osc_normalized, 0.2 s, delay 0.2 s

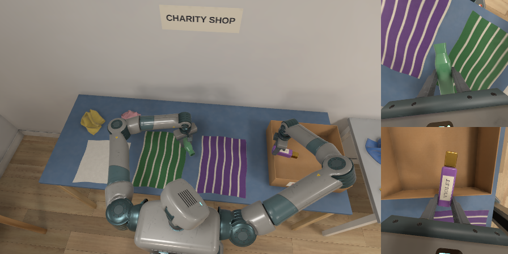R 575 -488 981, 0 0 -100, -98 20 0, 40. L 574 43 964, 0 0 -100, -54 84 0, 45. Base. Camera -100 -79 2245, 53 7 -85, 11 -99 -2

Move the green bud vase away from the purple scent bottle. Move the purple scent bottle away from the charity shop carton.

[0.000, 0.000, 0.000, 0.000, 0.000, 0.000, 0.44, -0.019, 0.128, -0.036, 0.007, 0.010, 0.183, 0.36, 0.000, 0.000, 0.000]
